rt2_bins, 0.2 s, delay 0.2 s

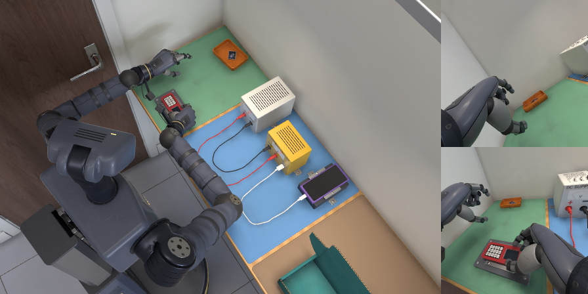R 462 266 901, 11 71 -70, 99 -17 -1, 20, tips 15 22 125, 15 71 126, 6 43 74, -10 40 66, -22 39 60. L 584 369 966, 72 -12 -68, -67 11 -73, 47, tips 15 -4 123, 15 -89 124, 6 -43 74, -10 -40 66, -21 -39 59. Base. Camera 22 -471 2372, 28 32 -91, 74 -67 0

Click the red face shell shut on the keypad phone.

0 129 135 128 126 127 128 223 128 131 127 128 125 127 128 128 128 128 128 128 128 128 128 128 128 128 128 128 128 130 128 128 128 128 128 128 128 128 128 128 128 128 128 128 128 128 128 128
